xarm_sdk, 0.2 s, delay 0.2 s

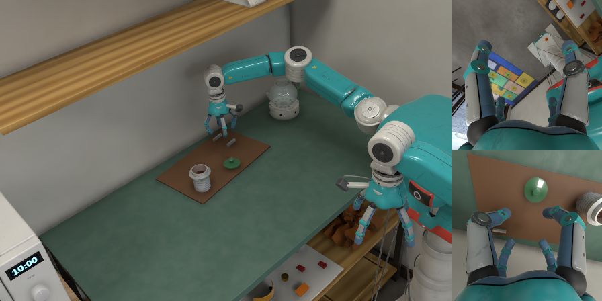R 316 -738 154, -1 0 -100, 94 -34 -1, 69, tips 0 -41 123, 41 0 123, 0 41 123, -41 0 123. L 412 71 344, 0 0 -100, 0 -100 0, 126, tips 0 73 123, 73 0 123, 0 -73 123, -73 0 123. Base. Camera 1034 529 1109, -40 -70 -59, -82 56 -12
right.set_servo_cartesian([315.5, -737.7, 154.1, -179.3, 0.5, 70.0])
right.set_gripper_position(467)
right.move_thumb(0.0, -41.3, 123.1)
right.move_index(41.3, 0.0, 123.1)
right.move_middle(0.0, 41.4, 123.2)
right.move_ring(-41.3, 0.0, 123.2)
left.set_servo_cartesian([412.2, 71.2, 343.8, 180.0, 0.1, 0.0])
left.set_gripper_position(850)
left.move_thumb(0.0, 72.7, 123.1)
left.move_index(72.8, 0.0, 123.1)
left.move_middle(0.0, -72.8, 123.1)
left.move_ring(-72.8, 0.0, 123.1)
base.move(0.0, 0.0, 0.0)

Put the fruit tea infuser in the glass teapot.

right.set_servo_cartesian([332.6, -730.2, 154.4, -179.7, 0.3, 70.5])
right.set_gripper_position(470)
right.move_thumb(0.0, -41.6, 123.1)
right.move_index(41.3, 0.0, 123.4)
right.move_middle(0.0, 41.3, 123.5)
right.move_ring(-41.7, 0.0, 123.3)
left.set_servo_cartesian([412.5, 71.2, 343.6, 180.0, 0.1, 0.0])
